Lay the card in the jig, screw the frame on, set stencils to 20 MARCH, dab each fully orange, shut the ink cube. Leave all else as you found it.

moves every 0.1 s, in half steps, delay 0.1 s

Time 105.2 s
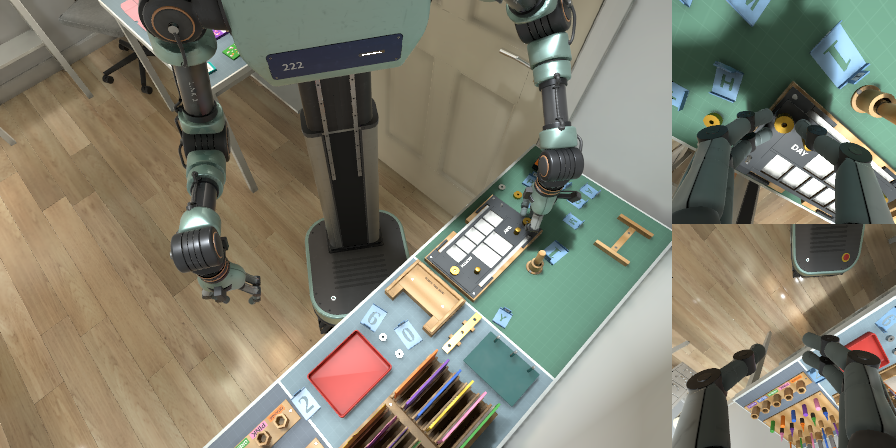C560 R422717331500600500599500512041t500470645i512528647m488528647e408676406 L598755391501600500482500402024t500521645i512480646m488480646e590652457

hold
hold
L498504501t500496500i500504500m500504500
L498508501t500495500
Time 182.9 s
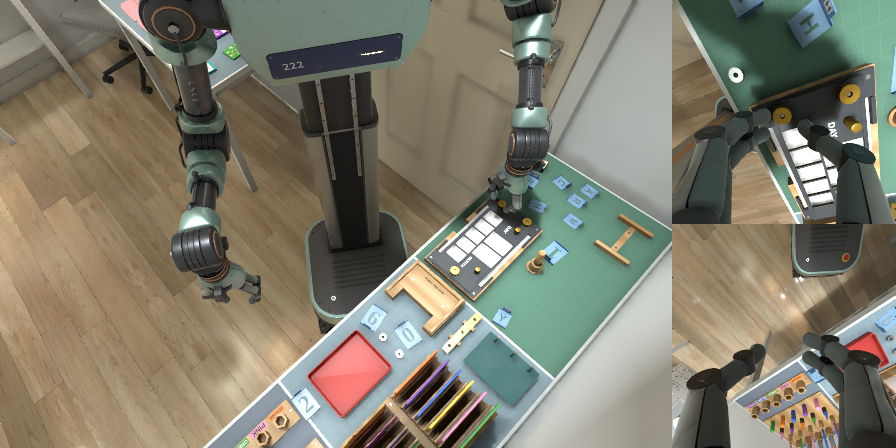C560 R422717331500600500599500512041t500470645i512528647m488528647e408676406 L582753403500600500548500412029t500524645i512478646m488477646e583649468

L467496461500398500500
L468498462500398500500
L468498462500396500500
L468498462500396500500
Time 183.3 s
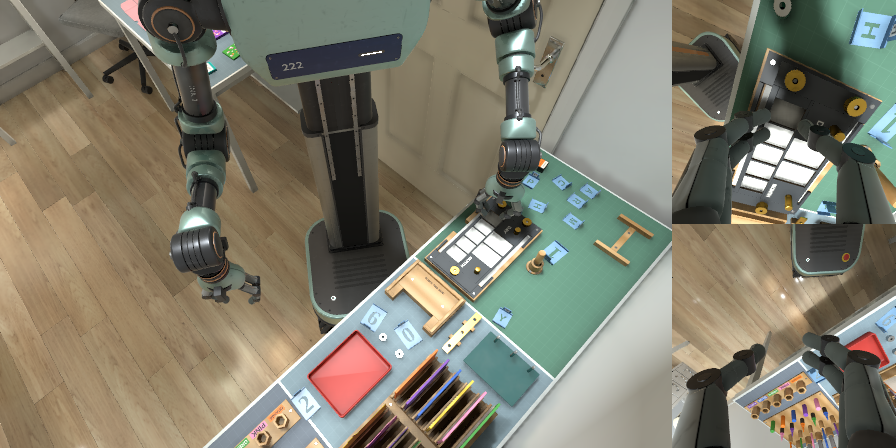C560 R422717331500600500599500512041t500470645i512528647m488528647e408676406 L575752395500600500595500470029t500524645i512478646m488477646e575657465

L468498462500398500500
L468498462500398500500
L470498462500398500500
L470498462500398500500
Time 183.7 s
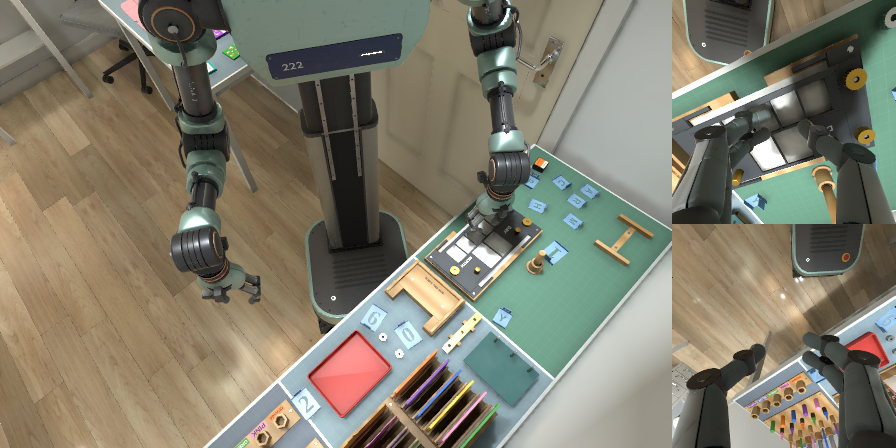C560 R422717331500600500599500512041t500470645i512528647m488528647e408676406 L569752386500600500589500545029t500524645i512478646m488477646e565665460

L469498464500398500500
L468498462500396500500
L468498462500396500500
L469498464500396500500
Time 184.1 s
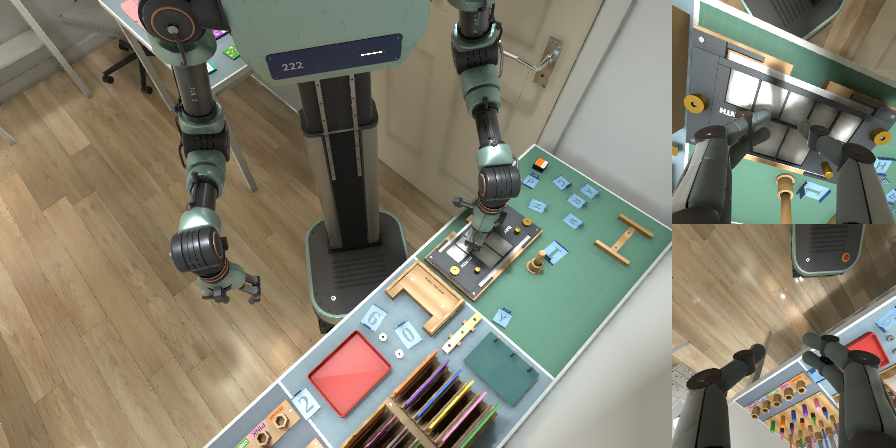C560 R422717330500600500599500512041t500470645i512528647m488528647e408676406 L562752378500600500533500594029t500524645i512478646m488477646e556670453

L469496464500396500500
L470496462498396501500
L470498464500398500500
L469498464500398500500
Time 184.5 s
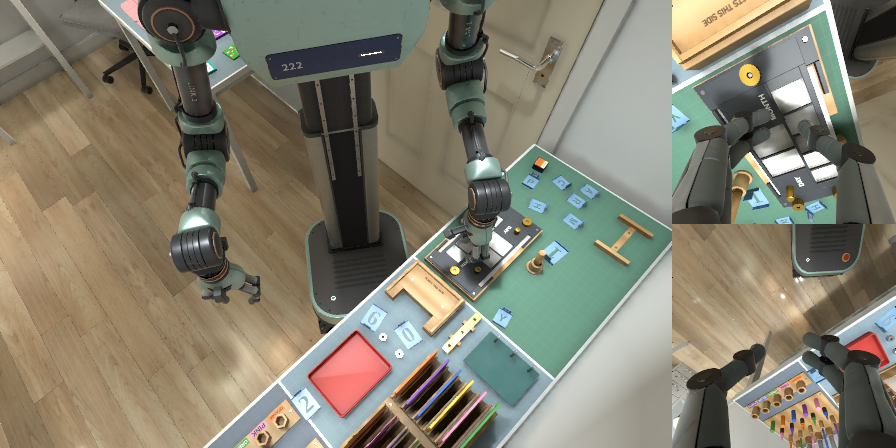C560 R422717330500600500599500512041t500470645i512528647m488528647e408676406 L555752369500600500457500590029t500524645i512478646m488477646e547674446

L469498464500400500500
L471498466500402500500
L474496467499410498500
L476496474498426501500
